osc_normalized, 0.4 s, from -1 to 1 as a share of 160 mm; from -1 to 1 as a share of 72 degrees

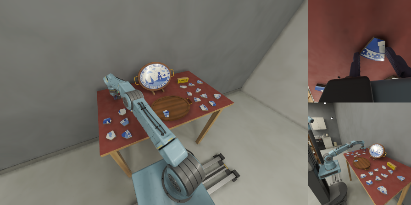R 777 196 19, 11 6 -99, 51 -86 0, 55. Base. Camera 15 152 625, 66 -29 -69, -40 -92 0

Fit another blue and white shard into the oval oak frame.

[-0.067, -0.057, 0.097, 0.000, 0.000, 0.020, -0.48, 0.000, 0.000, 0.000]
